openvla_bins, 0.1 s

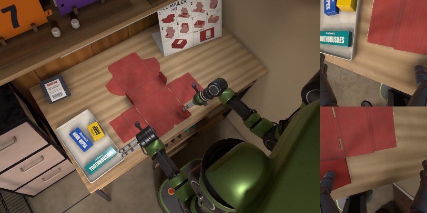R 206 -35 1385, 0 6 100, 83 -56 4, 126, tips 0 -93 133, 12 102 129, -12 102 129. L -118 183 1262, -50 39 78, 66 -42 63, 126, tips 0 96 131, 12 -102 129, -12 -102 129. Base. Camera 2094, 8 -42 -90

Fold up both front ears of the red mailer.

127 129 130 128 128 128 255 128 127 127 128 128 128 128 128 128 130 124 122 128 128 128 255 128 128 128 128 128 128 128 128 128 128 128 128
